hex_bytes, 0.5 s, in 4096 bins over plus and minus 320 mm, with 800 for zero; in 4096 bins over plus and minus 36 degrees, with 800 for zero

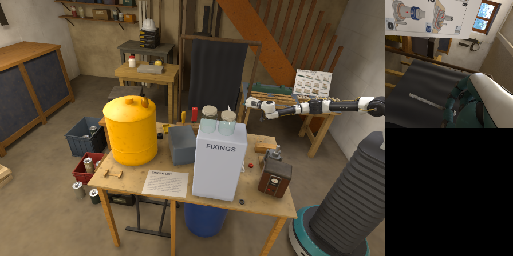R 476 786 1491, 0 40 92, -99 -14 6, 0, tips 18 38 106, 20 51 108, 6 45 63, -10 43 56, -22 42 51. Base. Camera 1038, 3 57 82, 100 -5 0

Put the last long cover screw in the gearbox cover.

8028027FF800800800FFF800800800800800800800800800800800800800800800B2A9C1629
